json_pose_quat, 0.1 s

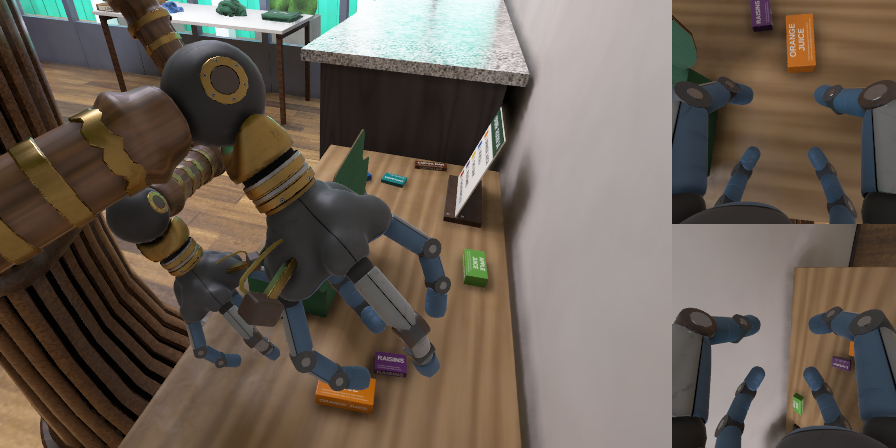R 621 -487 1135, 58 -26 -77, -28 82 -49, 83, tips 0 -51 179, 52 0 179, 0 52 179, -51 0 179. L 445 -295 895, 55 -10 -83, 38 -85 36, 102, tips 0 61 179, 61 0 179, 0 -61 179, -62 0 179. Base. Camera 538 -733 1465, 6 80 -60, 100 -4 3
{"right": {"position": [0.621, -0.487, 1.135], "rotation": [0.268, -0.214, 0.917, -0.206], "gripper": 0.083, "thumb": [0.000, -0.051, 0.179], "index": [0.052, 0.000, 0.179], "middle": [0.000, 0.052, 0.179], "ring": [-0.051, 0.000, 0.179]}, "left": {"position": [0.445, -0.295, 0.895], "rotation": [0.123, 0.925, 0.240, 0.268], "gripper": 0.102, "thumb": [0.000, 0.061, 0.179], "index": [0.061, 0.000, 0.179], "middle": [0.000, -0.061, 0.179], "ring": [-0.062, 0.000, 0.179]}, "base": [0.000, 0.000, 0.000]}

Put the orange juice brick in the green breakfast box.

{"right": {"rotation": [0.272, -0.214, 0.915, -0.208], "thumb": [0.000, -0.052, 0.179], "ring": [-0.050, 0.000, 0.179]}, "left": {"position": [0.488, -0.324, 0.897], "rotation": [0.141, 0.919, 0.242, 0.276], "gripper": 0.103, "middle": [0.000, -0.062, 0.179]}}
